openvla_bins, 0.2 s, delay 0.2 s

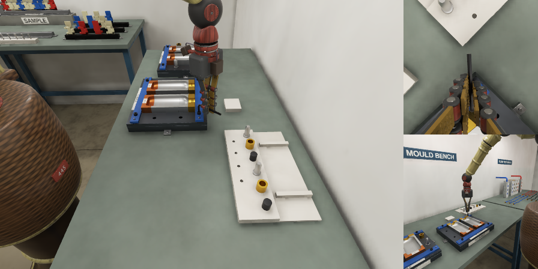R 18 -87 687, 3 75 65, -65 51 -56, 4. Camera 481, -1 -74 -67

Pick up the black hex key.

128 128 128 128 128 128 0
